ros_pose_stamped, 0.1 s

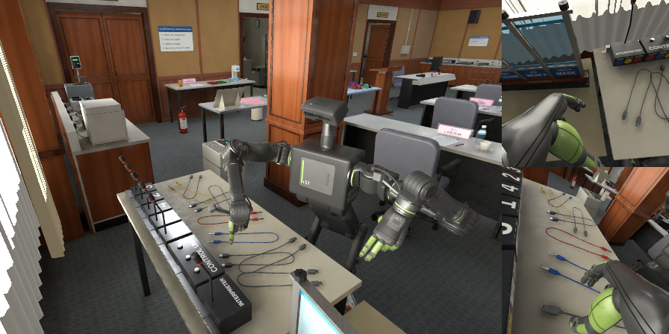R 469 -163 905, 8 -15 -99, -82 -57 2, 59, tips 15 9 124, 24 82 126, 6 85 125, -10 40 66, -21 39 60. L 381 344 1078, -33 -36 -87, -93 -1 36, 96, tips 15 12 123, 23 -106 124, 6 -106 125, -10 -40 66, -21 -39 60. Base. Camera 1167 526 1642, -70 -59 -40, -64 76 0
right_pose: {position: {x: 0.4693, y: -0.1630, z: 0.9049}, orientation: {x: 0.882, y: -0.464, z: 0.070, w: 0.046}}
right_gripper: {position: 0.0592}
right_thumb: {thumb_x: 0.0152, thumb_y: 0.0091, thumb_z: 0.1243}
right_index: {index_x: 0.0239, index_y: 0.0819, index_z: 0.1256}
right_middle: {middle_x: 0.0061, middle_y: 0.0846, middle_z: 0.1254}
right_ring: {ring_x: -0.0098, ring_y: 0.0399, ring_z: 0.0662}
right_little: {little_x: -0.0215, little_y: 0.0390, little_z: 0.0598}
left_pose: {position: {x: 0.3807, y: 0.3441, z: 1.0778}, orientation: {x: 0.711, y: -0.656, z: 0.001, w: 0.251}}
left_gripper: {position: 0.0960}
left_thumb: {thumb_x: 0.0151, thumb_y: 0.0123, thumb_z: 0.1230}
left_index: {index_x: 0.0232, index_y: -0.1056, index_z: 0.1243}
left_middle: {middle_x: 0.0060, middle_y: -0.1062, middle_z: 0.1253}
left_ring: {ring_x: -0.0097, ring_y: -0.0403, ring_z: 0.0663}
left_little: {little_x: -0.0215, little_y: -0.0385, little_z: 0.0599}
base: {forward: 0.0000, left: 0.0000, turn_left: 0.000}

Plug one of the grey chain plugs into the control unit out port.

right_pose: {position: {x: 0.4841, y: -0.1670, z: 0.8661}, orientation: {x: 0.882, y: -0.462, z: 0.075, w: 0.045}}
right_gripper: {position: 0.0510}
right_thumb: {thumb_x: 0.0152, thumb_y: 0.0131, thumb_z: 0.1243}
right_index: {index_x: 0.0239, index_y: 0.0809, index_z: 0.1256}
right_middle: {middle_x: 0.0061, middle_y: 0.0836, middle_z: 0.1254}
right_ring: {ring_x: -0.0098, ring_y: 0.0402, ring_z: 0.0662}
right_little: {little_x: -0.0213, little_y: 0.0390, little_z: 0.0598}
left_pose: {position: {x: 0.3798, y: 0.3447, z: 1.0779}, orientation: {x: 0.711, y: -0.657, z: 0.002, w: 0.251}}
left_thumb: {thumb_x: 0.0151, thumb_y: 0.0120, thumb_z: 0.1231}
left_index: {index_x: 0.0226, index_y: -0.1057, index_z: 0.1242}
left_middle: {middle_x: 0.0055, middle_y: -0.1062, middle_z: 0.1253}
left_ring: {ring_x: -0.0097, ring_y: -0.0403, ring_z: 0.0661}
left_little: {little_x: -0.0213, little_y: -0.0385, little_z: 0.0598}
base: {forward: -0.0002, left: 0.0002, turn_left: 0.000}
